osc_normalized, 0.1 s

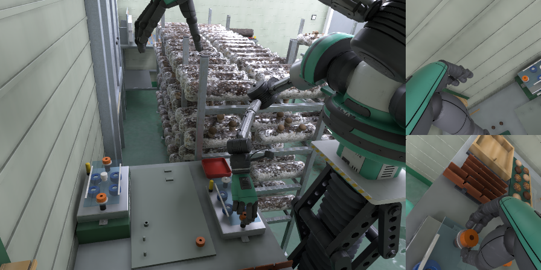R 291 -59 81, 1 -1 -100, 3 100 -1, 30, tips 14 24 124, 24 68 126, 6 69 125, -10 40 60, -21 40 56. L 533 -51 606, 0 0 -100, -100 0 0, 96, tips 15 12 123, 21 -106 124, 4 -106 125, -13 -107 122, -28 -104 102. Base. Camera 603 526 720, -22 -85 -48, -97 22 6

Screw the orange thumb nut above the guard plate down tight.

[0.004, 0.003, 0.003, 0.001, -0.014, 0.334, 0.38, 0.000, 0.000, 0.000, 0.000, 0.000, 0.000, 0.000, 0.008, 0.000, 0.000, -0.007, 0.002, 0.001, -0.001, 0.011, 0.000, 0.000, 0.000, 0.000, 0.000, 0.000, -1.00, 0.000, 0.000, 0.000, 0.000, 0.000, 0.000, 0.000, 0.000, 0.000, 0.000, 0.000, 0.000, 0.000, 0.000, 0.000, 0.000, 0.000, 0.000]
